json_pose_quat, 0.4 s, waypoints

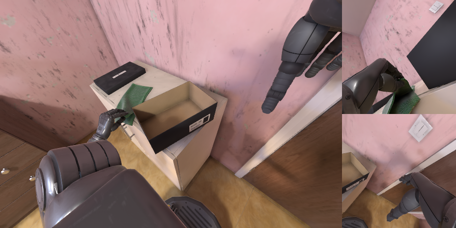R 364 52 344, 0 0 -100, 100 0 0, 96, tips 15 -12 123, 21 106 124, 4 106 125, -13 107 122, -28 104 102. L 224 518 59, 91 23 -34, -33 -8 -94, 0, tips 15 -37 126, 22 -51 126, 4 -49 126, -12 -47 122, -28 -49 109. Camera 128 59 485, 42 50 -76, 68 -72 -11
{"right": {"position": [0.364, 0.052, 0.344], "rotation": [0.000, 0.707, 0.708, 0.000], "gripper": 0.096, "thumb": [0.015, -0.012, 0.123], "index": [0.021, 0.106, 0.124], "middle": [0.004, 0.106, 0.125], "ring": [-0.013, 0.107, 0.122], "little": [-0.028, 0.104, 0.102]}, "left": {"position": [0.224, 0.518, 0.059], "rotation": [0.453, -0.646, 0.503, -0.353], "gripper": 0.000, "thumb": [0.015, -0.037, 0.126], "index": [0.022, -0.051, 0.126], "middle": [0.004, -0.049, 0.126], "ring": [-0.012, -0.047, 0.122], "little": [-0.028, -0.049, 0.109]}}

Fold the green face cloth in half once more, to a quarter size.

{"left": {"position": [0.206, 0.506, 0.026], "rotation": [0.451, -0.647, 0.504, -0.353], "thumb": [0.016, -0.054, 0.120], "index": [0.020, -0.042, 0.122], "middle": [0.004, -0.043, 0.123], "little": [-0.028, -0.050, 0.109]}}
